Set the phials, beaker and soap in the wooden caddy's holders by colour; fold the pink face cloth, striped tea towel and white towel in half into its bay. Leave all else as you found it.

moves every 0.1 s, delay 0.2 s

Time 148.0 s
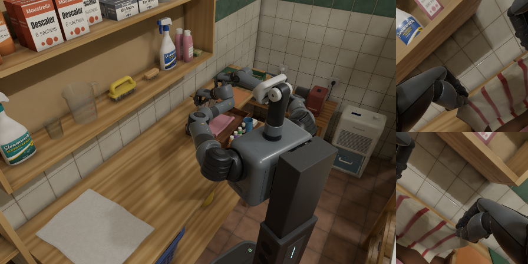C538 R529734657469593521423463552000t517537624i524550625m506547624r486543556e621705568 L502735617469593520577537448000t515462624i524451625m506450626r487453621e498692511

R519524487496500495500e518500494 L519524486497500495500
R520524486496500495500 L520524486496500495500
R520524486496500495500 L520524487496500495500
R520524487497500495500 L521524487496500495500
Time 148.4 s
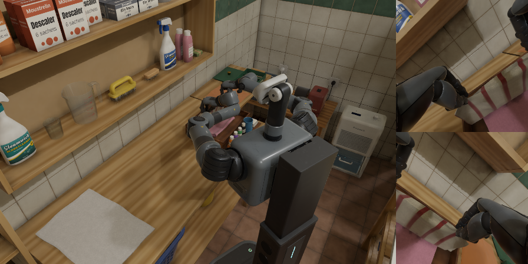C538 R538745651476596516420472553000t517537624i524550625m506547624r486543556e630706565 L512746611476596516580529447000t515462624i524451625m506450626r487453621e498697510

R520524487497500495500 L520524487497500495500e503509498
R520524486496499495500 L519524486497500495500e503506500
R520523486496499495500 L519524486496500495500e504503500
R520524487497500495500 L520524487496500495500e506498502
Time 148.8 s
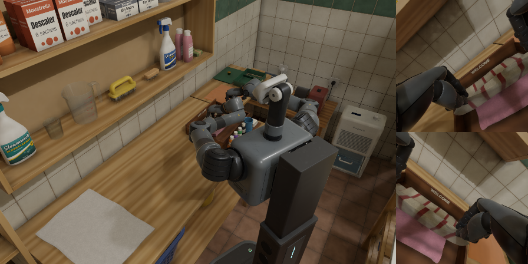C538 R546755646483598512419479555000t517537624i524550625m506547624r486543556e637707562 L520755606483598511581520446000t515462624i524451625m506450626r487453621e500702510

R520524487497500495500 L520523487497500495500e505494503
R519522488496500495500 L519522488497500495500e505494502
R515517490497500496500 L514518490497500496500e505498501
R510513493498500497500 L509512493498500497500
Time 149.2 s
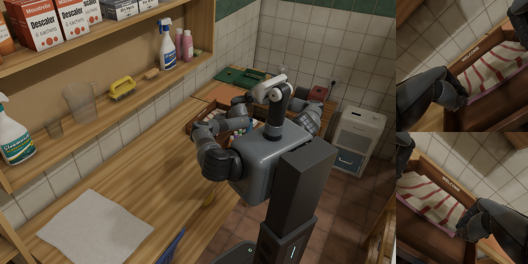C538 R557767639491599506417489555000t517537624i524550625m506547624r486543556e642708559 L530767599491599506583511445000t515462624i524451625m506450626r487453621e502702510

L505505496
R501501499 L502501499
hold
hold
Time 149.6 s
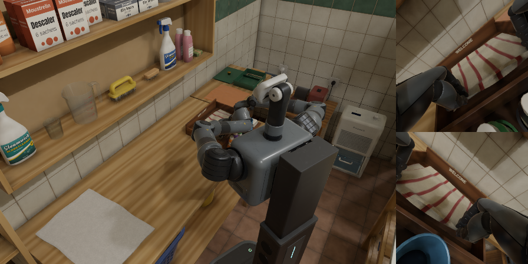C538 R562773636495600503417495556000t517538624i524550625m506547624r486543556e644708558 L535773595496600503583505445000t515462624i524451625m506450626r487453621e503702510

R499500500i499487495 L499499500
R498499501t502516494i499494497m500497497r500499502 L498499501t503484494i499507497m500503497r500495501
R498498501t501502498i501508501m500509499r500497506 L498499501t502499498i501492501m500492499r499489501
R498498501t500492499i501513500m500517500r500499507 L498499501t501509499i501486500m500490498r499486501
Rt500489500i501515500m500517500r500500507 Lt502511500i501484500m500487499r499490500
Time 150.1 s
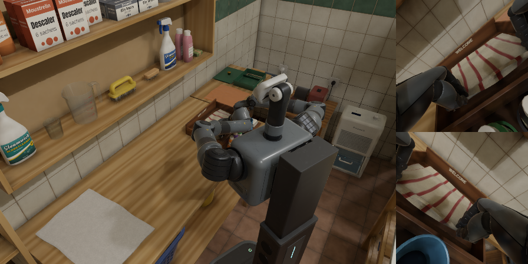C538 R561772636496600503417495555000t517538624i524551625m506548624r487542557e644708558 L534773596496600503583505445000t515461624i524450625m506449625r487450621e503702510

Ri501510499m500511501r500500505 Lt501511501m500490500r499492499
Rt500496501i500504500m500504501 Lt500504501i500496500m500495501
R499499500t500499500 L500498500
R499494500i500499500m500499500 L499493500e498492502
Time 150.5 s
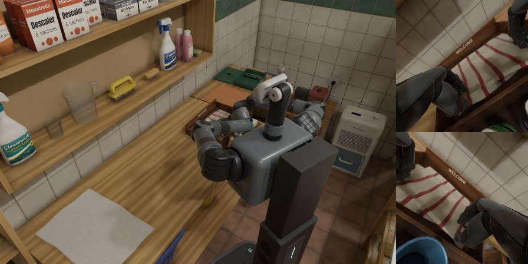C538 R561772636496600503417495555021t517529623i525566625m506566624r487541566e644708558 L534773596496600503583505445020t517472623i525434625m506435624r486437621e503702510

R498485501 L498486501e497483504
R496472502 L495473501e491478503
R494461501t500497500i500503500m500503500 L492461500t500502500i500498500m500498500r500498500e485476501
R491455496500502500500t500491500i501508500m500509500 L486455496500501500500t500507500i501493500m500492500r499492500e476475498
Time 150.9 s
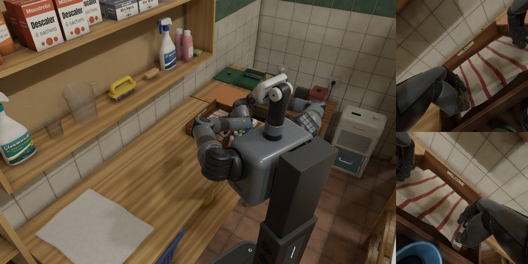C538 R560768637495600503417495556020t517528623i525565625m506565625r487541566e644707559 L534768596496600503583505444020t517472624i525435625m506435625r486435621e502698511

R488455490500503500500t500490500i501510500m500510500 L479456489499503500500t500511500i501490500m500489500r499489500e466474492
R486462483500504499500t500492500 L471462481499505500500
R485470476499506499500 L465471474499506499500
R485480471499506499500 L462481469499506499500
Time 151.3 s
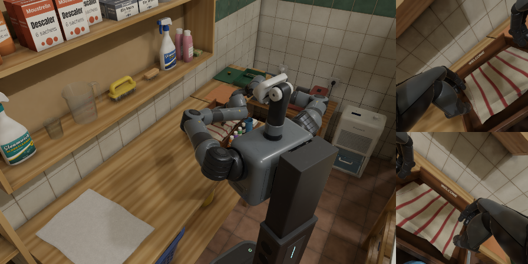C538 R557751635496600503418495557035t517521623i526572625m506573625r487541566e645700560 L528751594496600503582505443033t517478624i526429625m506428625r485428621e492687510

R485485470499507500500m500501500 L461485467499506499500e452488467
R485488469499507500500e503497499 L461487466498507499500e456487463
R485487469499507499500 L461487466498507500500e460488460
R485486468499507499500 L461487466498507500500e463488456
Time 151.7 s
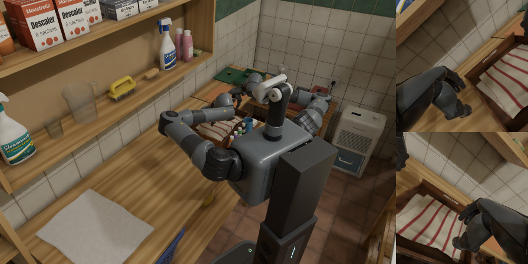C538 R549740621497600502425496566042t517518623i526576625m506576625r487541566e647696559 L509740580497600503575504434042t517483624i526424625m506424625r485424621e470681498

R485488468499507499500 L460489466498507499500e467489452
R485487469499506500500 L460488466499507499500
R485487469499506500500 L461487466499507499500
R485486469499507499500 L462487467498507499500
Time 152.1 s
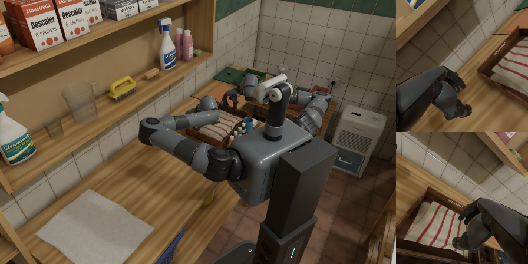C538 R543734607498600502433498574042t517517623i526576625m506576625r487541566e647695560 L492735565498600502567503426042t517483624i526424625m506424625r485424621e453675479

R485487469499507499500 L462488467498506499500e488487446
R486488471499506499500 L464489469499506499500
R487490474499505499500 L468489472499506500500
R491492481499504499500 L477492480499504500500
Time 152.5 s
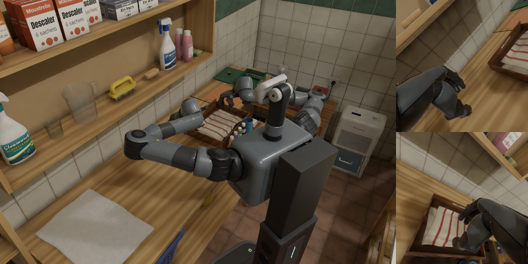C538 R536728594499600501441499581042t517517623i526576625m506576625r487541566e642697562 L475729551500600501559501419042t517483624i526424625m506424625r485424621e444671454

R495495489500503499500 L486495489499502500500
R498499495500501500500 L494498495
hold
hold
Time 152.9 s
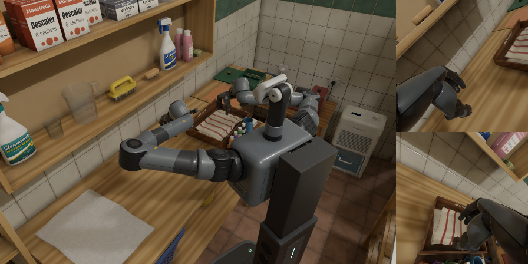C538 R533725586500600501446500584042t517517623i526576625m506576625r487541566e636698565 L466726543500600500555500416042t517483624i526424625m506424625r485424621e443668438

L500500500
R499500501t500497500i500503500m500503500
R497503504499498499500t500492500i501509500m500508500
R495508507499496499500t500487500i501514500m500513500
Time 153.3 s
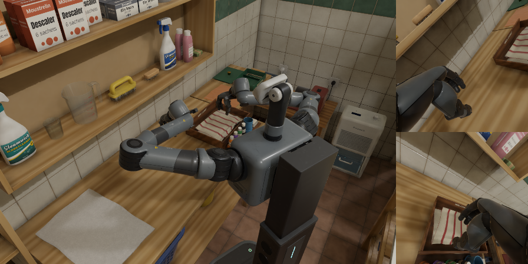C538 R533725586500600500446500584042t517517623i526576625m506576625r487541566e636698565 L466726543500600500555500416042t517483624i526424625m506424625r485424621e443668438

R492514512498493498500t500483500i502516500m500516500
R489519517497490497500t500482500i502517500m500517500
R488521519497489498500t500482499i502516499m500517500
R487521519498490498500m500512499
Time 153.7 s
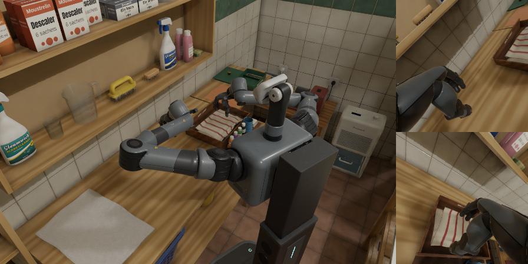C538 R531729590502600498441503580068t517505624i527590625m506589625r487541566e634699566 L466726543500600500555500416042t517483624i526424625m506424625r485424621e443668438

R487521519498490497500
R488521519498489497500i500501500m500502500 L500500500
R488521519498489498500i500501500
R487521519498489498500
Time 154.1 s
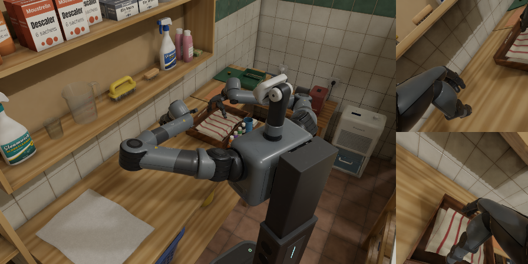C538 R524740599508600494427510568096t517488622i529606624m506607624r487541566e628702567 L466726543500600500555500416042t517483624i526424625m506424625r485424621e443668438

R487523518498490498500
R488524517498491498500
R490523513498494498500
R492520509499496499500
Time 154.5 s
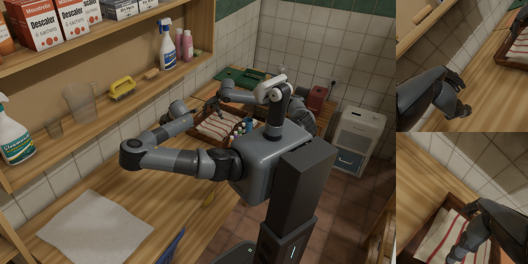C538 R519750607513599492417515554096t516487622i529606623m506607625r487541566e620705569 L466726543500600500555500416042t517483624i526424625m506424625r485424621e443668438

R495518506
R496518505500499500500
R496518504
R496518503e494504499
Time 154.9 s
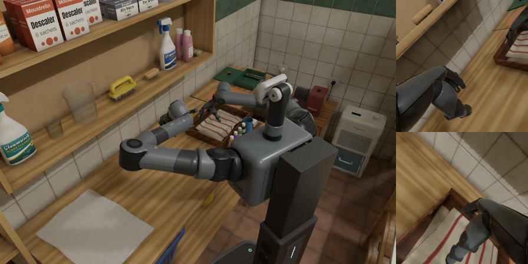C538 R516759611515598491415518549096t517487622i529606623m506607625r487541566e613708569 L466726543500600500555500416042t517483624i526424625m506424625r485424621e443668438

R496518502e495504499
R496517502
R497516502
R497513502
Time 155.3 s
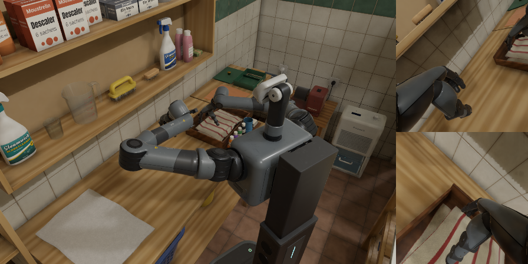C538 R514767613515598491415518549096t517487622i529606623m506607625r487541566e610710568 L466726543500600500555500416042t517483624i526424625m506424625r485424621e443668438

R499507501
hold
R500499500
hold
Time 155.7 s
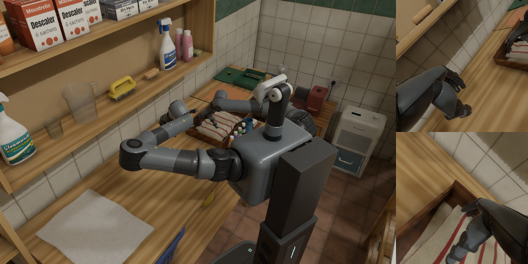C538 R513771613515598491415518549096t517487622i529606623m506607625r487541566e607712567 L466726543500600500555500416042t517483624i526424625m506424625r485424621e443668438

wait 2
R500501500
R499503500
R498505500
R498505500
R499504500
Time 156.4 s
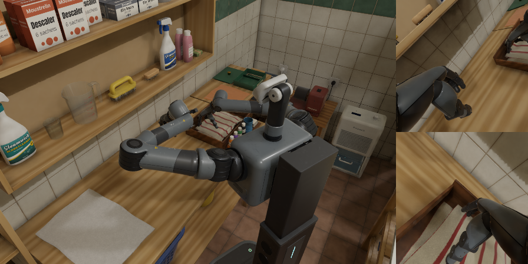C538 R513772613515598491415518549096t517487622i529606623m506607625r487541566e607713567 L466726543500600500555500416042t517483624i526424625m506424625r485424621e443668438

hold
hold
R500500500
R500501500
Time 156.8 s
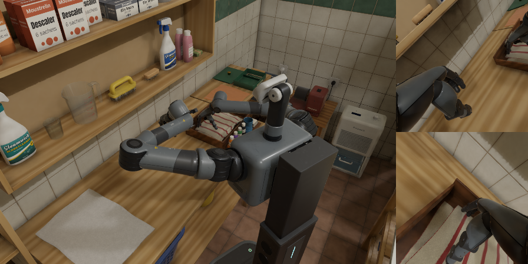C538 R512774614515598491415518549096t517487622i529606623m506607625r487541566e606713567 L466726543500600500555500416042t517483624i526424625m506424625r485424621e443668438

hold
R500501499
R500501496
R499501494
R499501493
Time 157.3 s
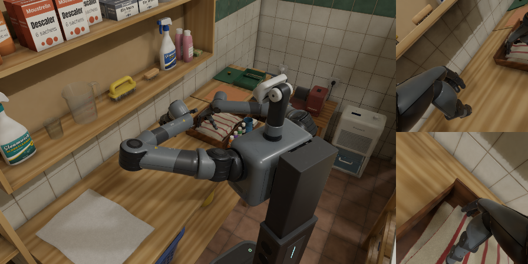C538 R512774614515598491415518549096t517487622i529606623m506607625r487541566e606713567 L466726543500600500555500416042t517483624i526424625m506424625r485424621e443668438

R499501492
R500501492
R499501492
R499501492
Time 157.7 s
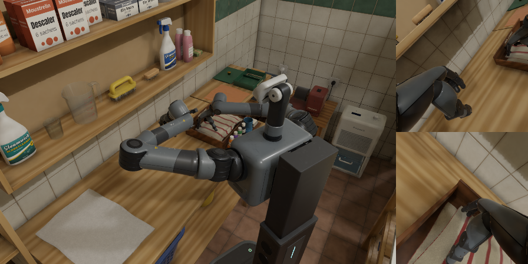C538 R512774610515598491415517549096t517487622i529606623m506607625r487541566e607714567 L466726543500600500555500416042t517483624i526424625m506424625r485424621e443668438

R499501492
R499500492
R499500493
R499501493
